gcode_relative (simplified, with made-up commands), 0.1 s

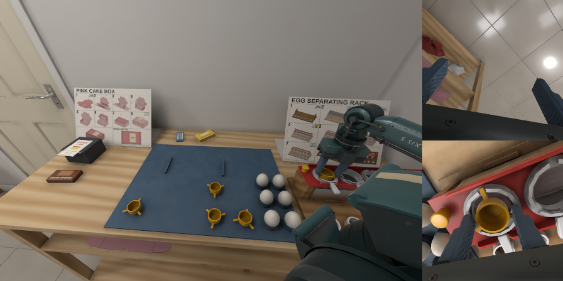R 219 -575 119, 0 0 -100, -69 -73 0, 49. L 314 474 208, 0 0 -100, 0 100 0, 110. Base. Head -31 35. Camera 105 -45 512, 70 -41 -58, -51 -86 0

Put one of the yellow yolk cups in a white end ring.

T1 G91 G1 X0.0 Y0.0 Z0.0 A0.0 B0.0 C0.0 S50.9
